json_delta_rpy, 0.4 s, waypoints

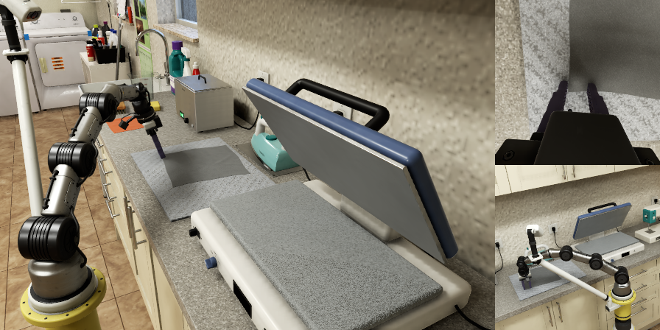R 376 518 932, 26 -3 -97, -10 -100 0, 30. Camera 59 -778 1509, 41 80 -43, 89 -46 0

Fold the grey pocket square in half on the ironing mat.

{"arm": {"position": {"x": -1.0, "y": -9.1, "z": -2.9}, "rotation": {"roll": -0.1, "pitch": 0.0, "yaw": 0.0}, "grip": 0.18}}
